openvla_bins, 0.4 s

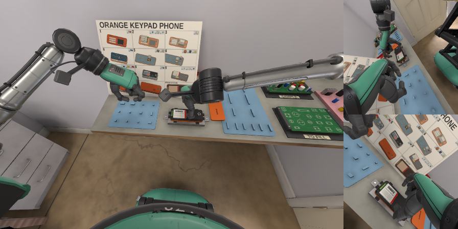R 57 -23 489, 1 60 80, -17 -78 60, 38, tips 15 11 113, 15 84 115, 6 43 73, -10 39 63, -21 39 58. L -143 -48 447, 1 59 81, -100 0 1, 5, tips 18 -33 107, 18 -62 108, 6 -43 74, -10 -40 66, -21 -39 59. Base. Head 5 46. Camera 429, -1 -59 -80

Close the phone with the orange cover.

151 122 131 124 96 83 104 128 127 129 128 128 128 128 128 129 128 128 129 128 128 129 128 128 128 128 128 128 14 128 128 128 128 128 128 128 128 128 128 128 128 128 128 128 128 128 128 128 128
